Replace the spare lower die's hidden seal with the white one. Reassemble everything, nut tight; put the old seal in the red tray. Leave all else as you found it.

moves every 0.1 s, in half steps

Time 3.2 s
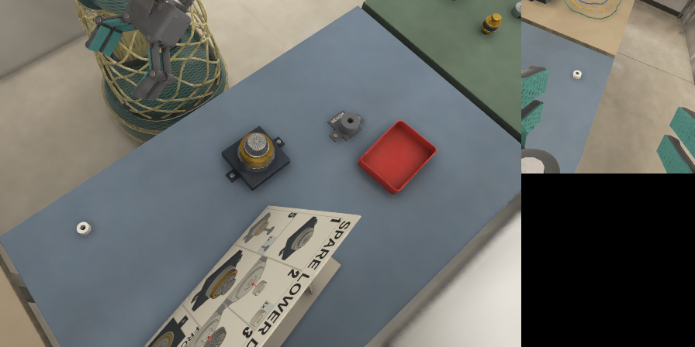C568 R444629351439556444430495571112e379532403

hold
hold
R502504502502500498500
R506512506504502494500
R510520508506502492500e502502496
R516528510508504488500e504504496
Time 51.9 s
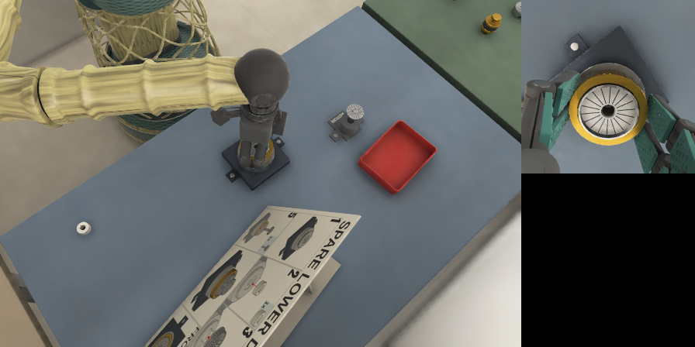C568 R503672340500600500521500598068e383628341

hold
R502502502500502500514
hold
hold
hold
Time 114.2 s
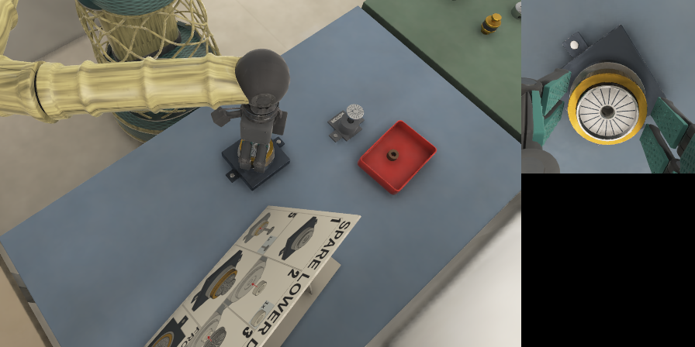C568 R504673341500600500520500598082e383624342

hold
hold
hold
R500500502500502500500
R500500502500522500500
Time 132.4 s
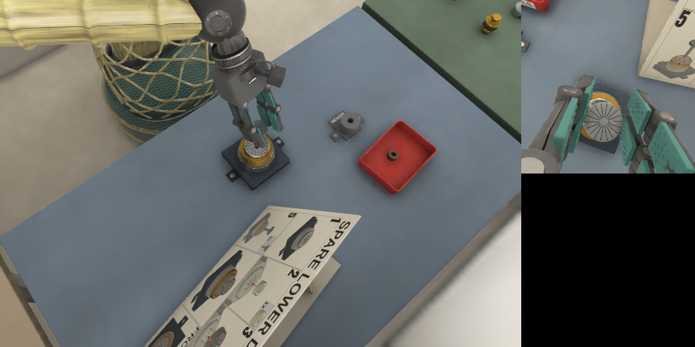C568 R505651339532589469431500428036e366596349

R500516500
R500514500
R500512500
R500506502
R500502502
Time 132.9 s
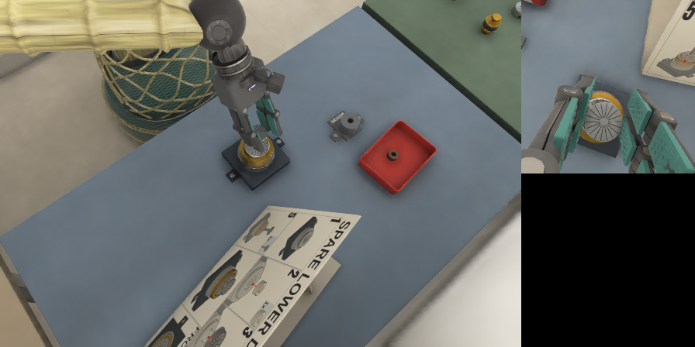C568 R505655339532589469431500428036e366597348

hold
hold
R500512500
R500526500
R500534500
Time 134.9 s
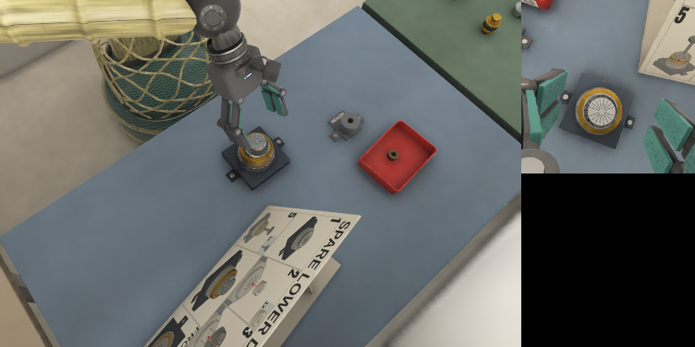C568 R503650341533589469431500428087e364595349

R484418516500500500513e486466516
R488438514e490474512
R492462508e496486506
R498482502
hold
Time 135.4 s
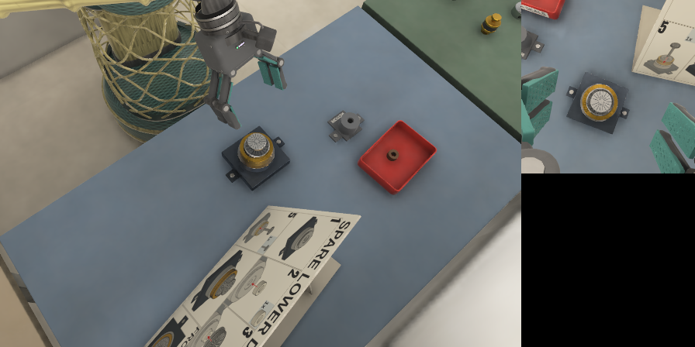C568 R500635343533589469431500428100e361589351

hold
hold
hold
hold
hold
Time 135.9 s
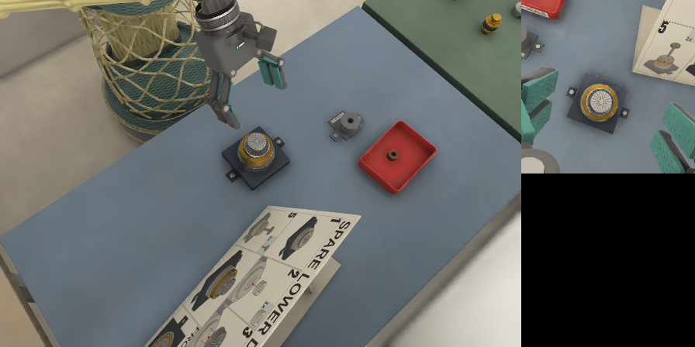C568 R500635343533589469431500428100e361589351

hold
hold
hold
hold
hold
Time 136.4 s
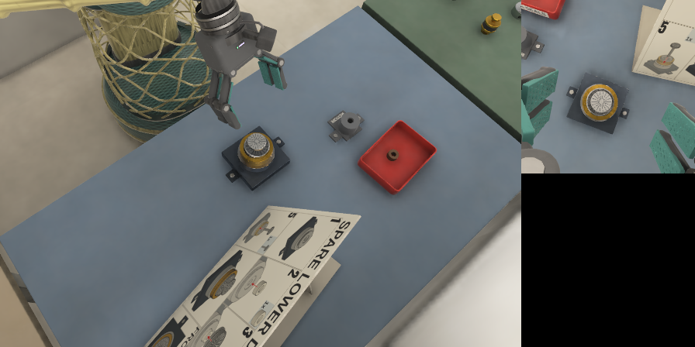C568 R500635343533589469431500428100e361589351

done
